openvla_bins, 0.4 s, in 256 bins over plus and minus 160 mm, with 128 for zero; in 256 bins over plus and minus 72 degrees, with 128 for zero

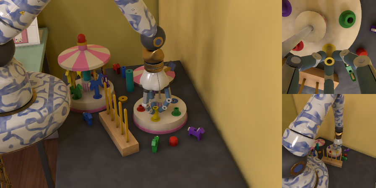R 47 46 1162, 5 83 55, 32 51 -80, 14, tips 0 -14 146, 13 7 147, -13 8 146. Base. Camera 759, -4 -84 -55

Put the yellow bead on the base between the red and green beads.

129 131 130 127 128 128 0 128 128 128 129 128 128 128 128 127 128 128 128
